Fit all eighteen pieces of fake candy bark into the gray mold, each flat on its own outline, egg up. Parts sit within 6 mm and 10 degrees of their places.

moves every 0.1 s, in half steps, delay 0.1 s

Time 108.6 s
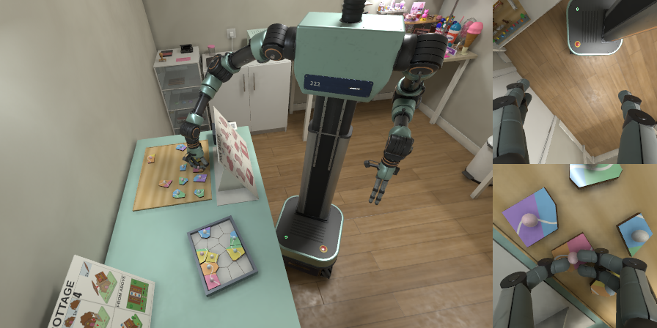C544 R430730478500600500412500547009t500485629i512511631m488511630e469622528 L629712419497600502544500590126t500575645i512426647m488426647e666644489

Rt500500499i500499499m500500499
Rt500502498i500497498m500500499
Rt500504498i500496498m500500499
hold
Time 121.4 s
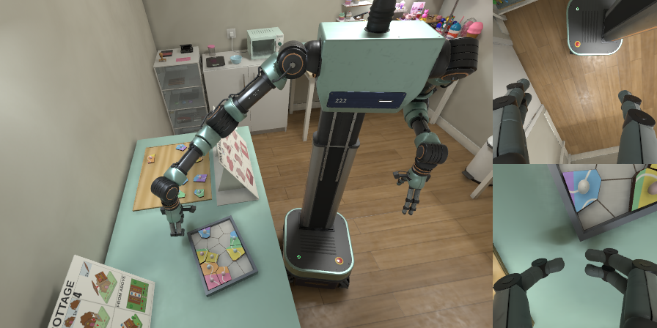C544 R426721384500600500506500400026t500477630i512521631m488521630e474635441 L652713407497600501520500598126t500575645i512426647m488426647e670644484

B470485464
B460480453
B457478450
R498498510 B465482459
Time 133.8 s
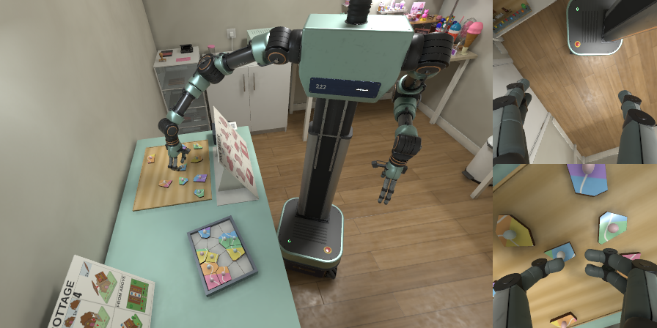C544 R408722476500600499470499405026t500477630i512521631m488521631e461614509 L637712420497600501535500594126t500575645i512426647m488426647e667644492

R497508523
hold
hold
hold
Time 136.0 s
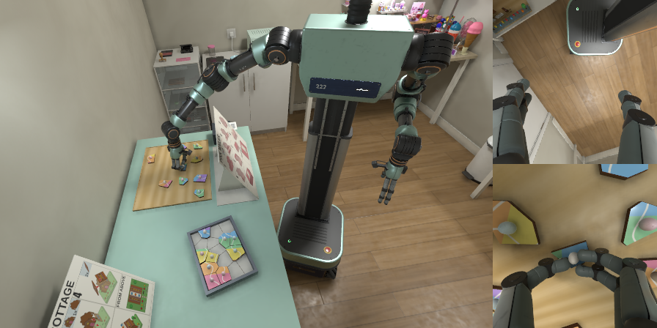C544 R407730481500600501472500404007t500485630i512511631m488507631e465623508 L637712420497600501535500594126t500575645i512426647m488426647e667644492

R502496499t500505498i500495498
R500486500m500499499
R500474500500502500500
R501458497500510500500
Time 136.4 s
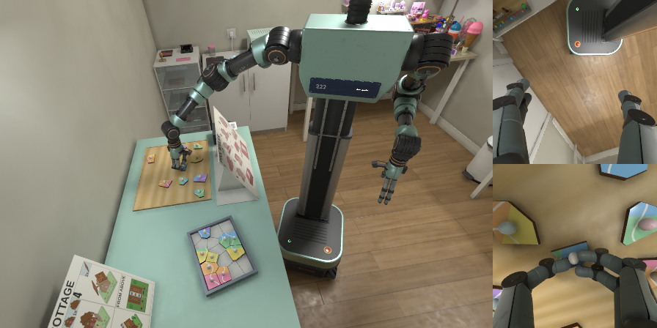C544 R407729481500600500472500404006t500486630i512511631m488507630e464622508 L637712420497600501535500594126t500575645i512426647m488426647e667644492

R504452489500520500500
R504460480500536500500
R506474473500552500500
R506482469500566500500
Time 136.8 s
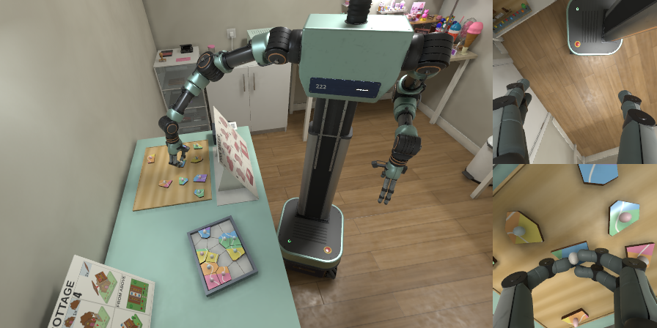C544 R407721479500600501459500409005t500486630i512511631m488506629e460612510 L637712420497600501535500594126t500575645i512426647m488426647e667644492

R506486464498574501500
R505488463498580501500
R505492463500580500500
R506494464500580500500
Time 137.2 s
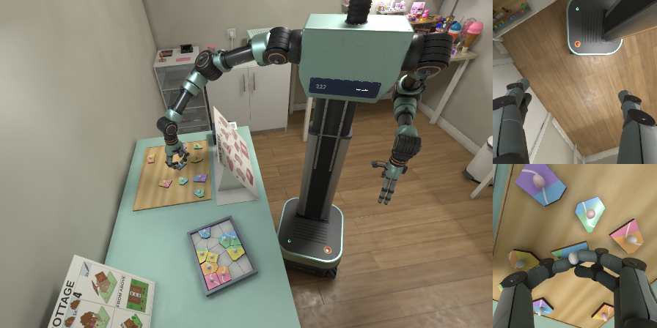C544 R408718473500600500424500435005t500486630i512511631m488506629e459611509 L637712420497600501535500594126t500575645i512426647m488426647e667644492

R506498464500580500500
R505498463500582500500
R507498462500580500500
R505496463499580503500
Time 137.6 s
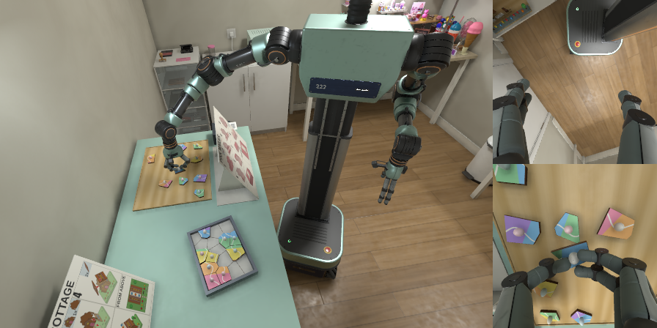C544 R409718464500600501400500492005t500486630i512511631m488506629e460616506 L637712420497600501535500594126t500575645i512426647m488426647e667644492

R505498463499580503500
R505498463500582500500
R507498462500580500500
R505498463500580500500
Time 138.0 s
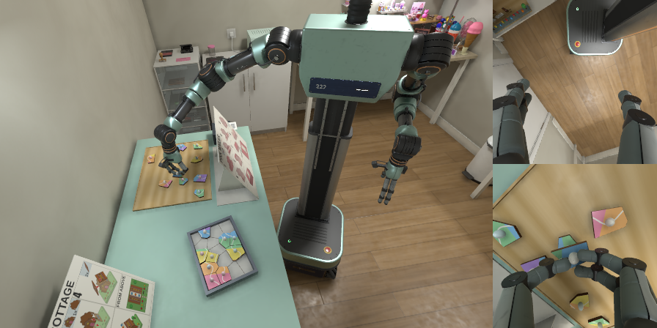C544 R410718457500600500412500547005t500486630i512511631m488506629e462621503 L637712420497600501535500594126t500575645i512426647m488426647e667644492

R506498464500580500500
R506498464500582500500
R506498464501580502500
R505500467501572502500
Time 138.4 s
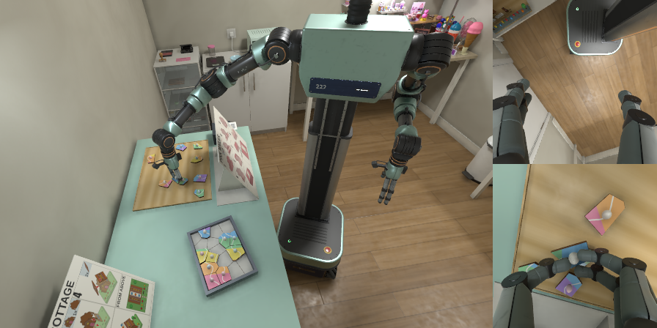C544 R410718449500600500451500587005t500486630i512511631m488506629e463626498 L637712420497600501535500594126t500575645i512426647m488426647e667644492

R505500472500562500500
R504500480500544500500
R503498488498530501500
R502498495500514500500
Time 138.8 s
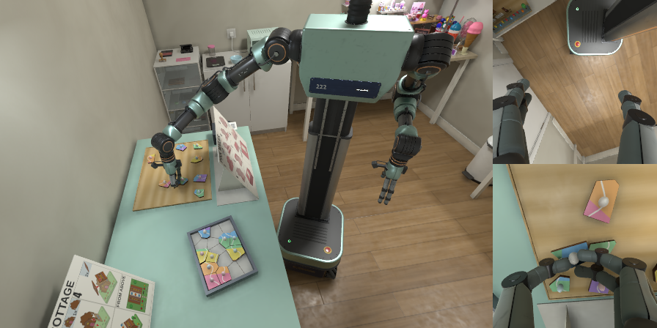C544 R411718443500600500493500600005t500486630i512511631m488506629e465630493 L637712420497600501535500594126t500575645i512426647m488426647e667644492

R502496499500506500500
hold
hold
hold
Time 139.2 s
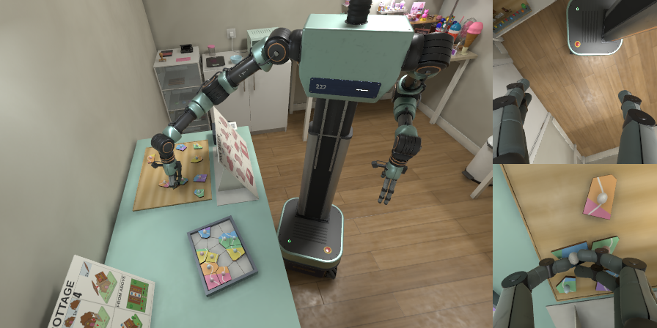C544 R411718442500600500500500600005t500486630i512511631m488506629e465630493 L637712420497600501535500594126t500575645i512426647m488426647e667644492

R503498501 B506506505
B515515512
B527527521
B535536528
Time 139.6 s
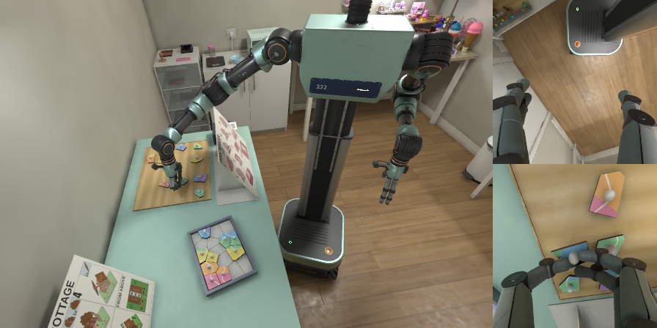C544 R413719438501600499499501600005t500486630i512511631m488506629e466630488 L638712419497600501534500594126t500575645i512426647m488426647e668644490

Rt500503499i500494497 B541543533
B542544534
B540541532
B534535529
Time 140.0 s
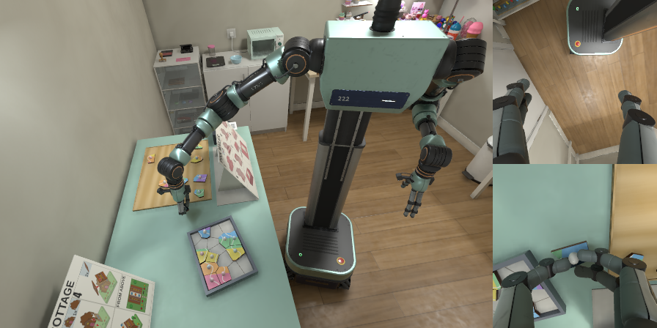C544 R429718401500600500490500599005t500486630i512511631m488506629e477630458 L656713401497600501526500597126t500575645i512426647m488426647e679644477

B525526521
B514515512
hold
hold
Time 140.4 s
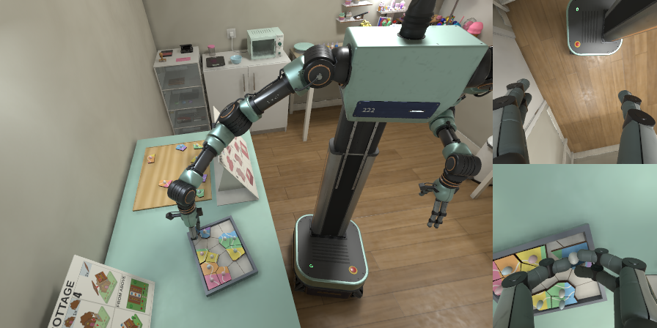C544 R443718377500600501483499599005t500486630i512511631m488506629e487630436 L669713392496600501519499598126t500575645i512426647m488426647e686644469

hold
hold
hold
hold
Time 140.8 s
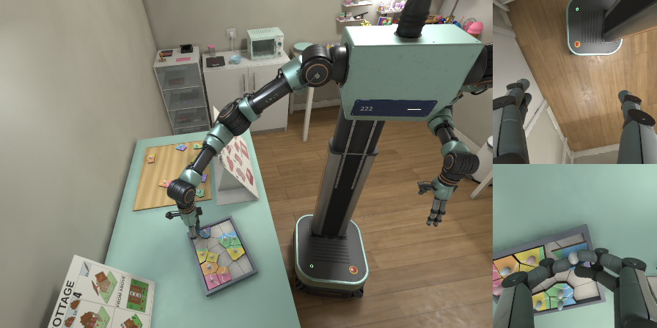C544 R442719378500600500483500599005t500486630i512511631m488506629e487630436 L668712393497600501519500598126t500575645i512426647m488426647e686644469

hold
hold
hold
hold
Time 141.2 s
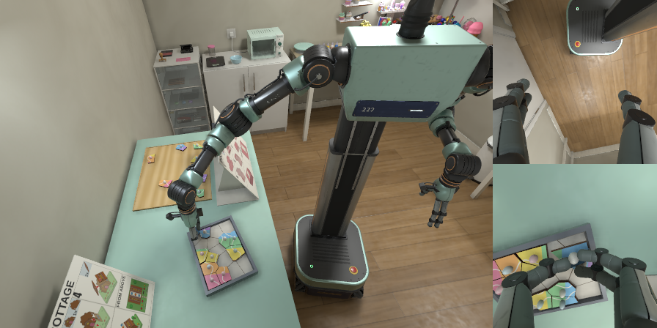C544 R442718377500600500483500599005t500486630i512511631m488506629e487630436 L669713392497600501519500598126t500575645i512426647m488426647e686644469

R500508500
R500520500
R502528499500502500500
R500528500
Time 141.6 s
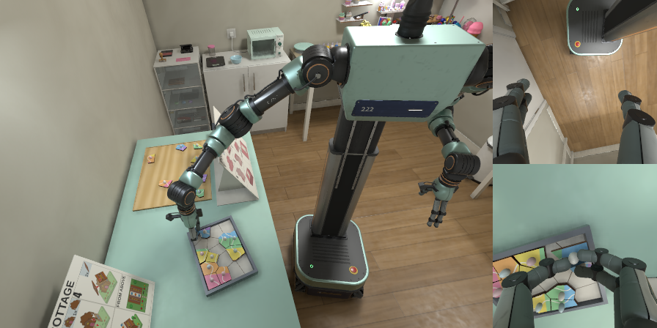C544 R442720378500600500483500599005t500486630i512511631m488506629e488632435 L668712393497600501519500598126t500575645i512426647m488426647e686644469

R500520500
R500512500
R503504501
hold
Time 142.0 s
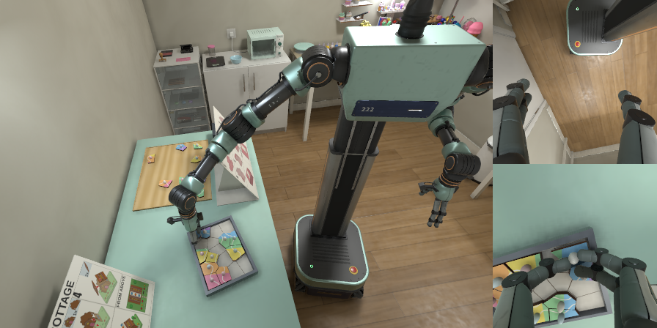C544 R441725377500600500484500599005t500486630i512511631m488506629e490635431 L668712392497600501519500598126t500575645i512426647m488426647e686644469

hold
hold
R501500502
R500502500
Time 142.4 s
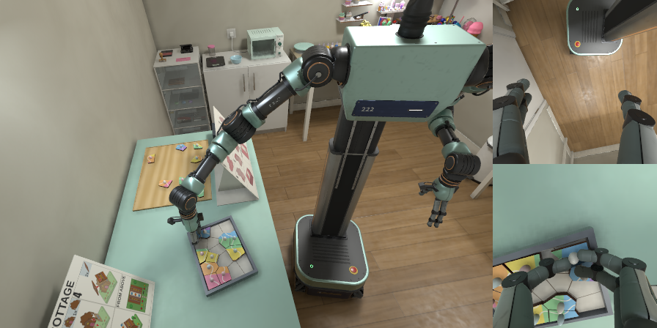C544 R442726377500600500484500599005t500486630i512511631m488506629e490635431 L668712392497600501519500598126t500575645i512426647m488426647e686644469

R502506499
R502508499
R503508501
R503506501
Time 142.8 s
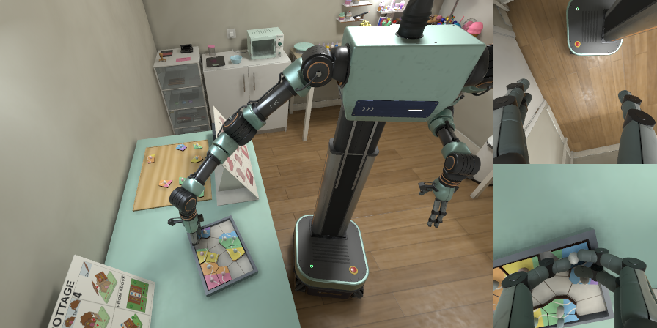C544 R442728377500600500484500599005t500486630i512511631m488506629e491636430 L668712392497600501519500598126t500575645i512426647m488426647e686644469

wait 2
Rt500502499i500496497
Rt500501500i500498499
Rt500499500i500501500m500501500
R501494502t500497500i500502500m500502500
R501480502t500496500i500504500m500504500
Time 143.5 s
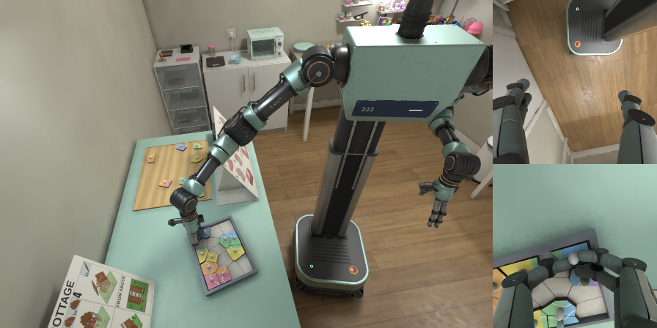C544 R442728377500600500484500599005t500486630i512511631m488506629e491636429 L668713392497600501519500598126t500575645i512426647m488426647e686644469

R500464504498498501500t500495500i500505500m500505500
R489458525498492501500t500493500i500509500m500512501
R477466547500486500500t500495500
R471480559500484500500m500509501
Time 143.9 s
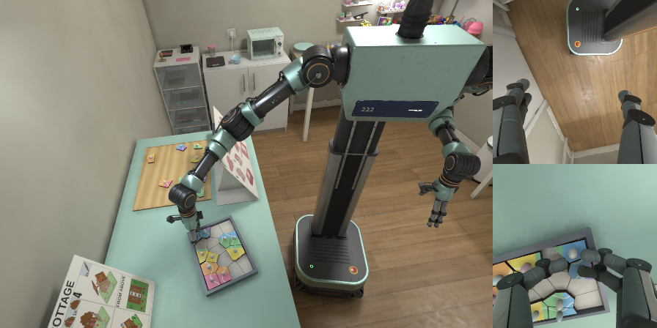C544 R441723379500600500482500598016t500481630i512516631m488512629e488633435 L668713392497600501519500598126t500575645i512426647m488426647e686644469

R474492555500484500500
R485498535500490500500
Ri500500499
R501496502
